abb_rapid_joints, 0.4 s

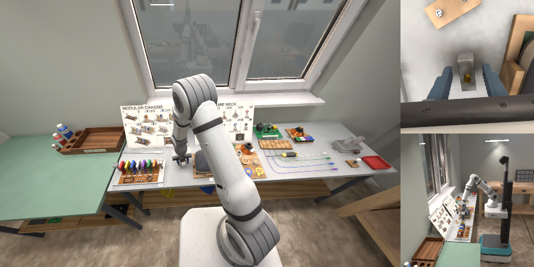R joints -30 41 118 -1 21 21, 462 230 34, 1 0 -100, 17 -99 0, 46. Torso joints 479. Base. Camera 4 146 771, 69 -4 -72, -5 -100 0
MoveAbsJ [-29.9,40.8,117.6,-0.6,21.2,20.7], vmax, fine, tool0;
g_MoveTo 45.9;
Set_torso [479.2];
Set_base [0.0,0.0,0.0];

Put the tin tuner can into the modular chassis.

MoveAbsJ [-29.9,40.8,117.7,-0.6,21.1,20.8], vmax, fine, tool0;
g_MoveTo 0.0;
